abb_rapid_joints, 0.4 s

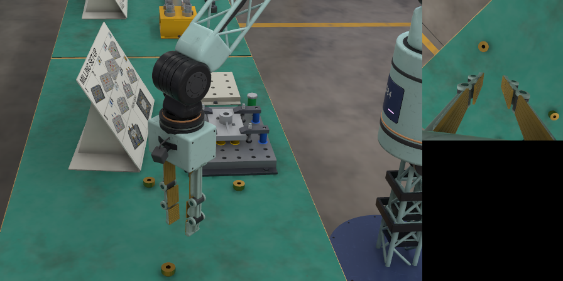R joints -36 62 69 0 50 -6, 821 564 73, -2 -1 -100, 67 -74 0, 47. Torso joints 221. Camera 902 1644 904, -11 -86 -50, -99 11 3
MoveAbsJ [-35.5,62.0,69.1,-0.1,50.1,-6.4], vmax, fine, tool0;
g_MoveTo 47.5;
Set_torso [221.1];

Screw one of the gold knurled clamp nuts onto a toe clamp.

MoveAbsJ [-37.6,68.1,56.2,0.1,55.4,-19.2], vmax, fine, tool0;
